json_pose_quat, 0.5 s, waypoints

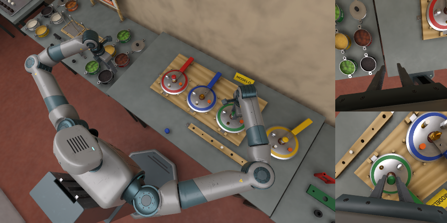R 671 -303 928, 0 0 -100, 80 60 0, 38. L 465 443 1011, 1 -1 -100, -1 -100 1, 44. Base. Camera 216 -345 1961, 22 32 -92, 61 -78 -12
{"right": {"position": [0.671, -0.303, 0.928], "rotation": [0.002, -0.447, -0.894, 0.000], "gripper": 0.038}, "left": {"position": [0.465, 0.443, 1.011], "rotation": [0.004, 1.000, -0.005, 0.006], "gripper": 0.044}, "base": [0.000, 0.000, 0.000]}

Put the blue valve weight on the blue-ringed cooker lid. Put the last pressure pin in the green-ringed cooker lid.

{"right": {"position": [0.655, -0.309, 0.977], "gripper": 0.029}, "left": {"position": [0.435, 0.280, 0.982], "rotation": [0.006, 1.000, -0.005, 0.005]}}
